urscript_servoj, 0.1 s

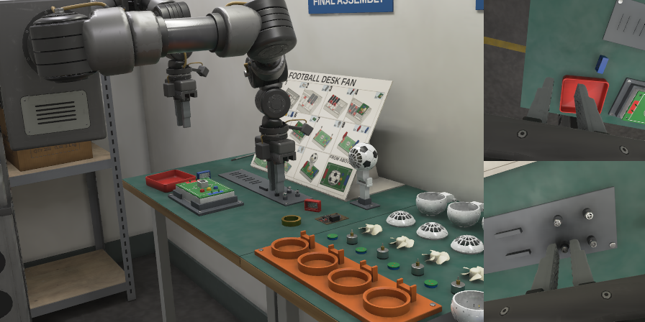R joints 93 1 -118 79 -63 7 -18, 539 -44 28, 0 0 -100, 14 -99 0, 16. L joints 112 43 -116 131 -71 5 4, 410 280 152, 0 0 -100, 15 -99 0, 29. Torso joints 726. Base. Camera -32 -1339 469, 34 91 -25, 93 -37 -6
servoj([1.6159, 0.0142, -2.0575, 1.3867, -1.0994, 0.1301, -0.3218]) # right
rq_move(218) # right
servoj([1.9534, 0.7445, -2.0309, 2.2947, -1.2434, 0.0833, 0.0754]) # left
rq_move(189) # left
set_torso([0.726])
set_base([0.000, 0.000, 0.0000])

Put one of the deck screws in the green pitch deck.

rq_move(255) # right
set_base([0.000, 0.000, 0.0001])
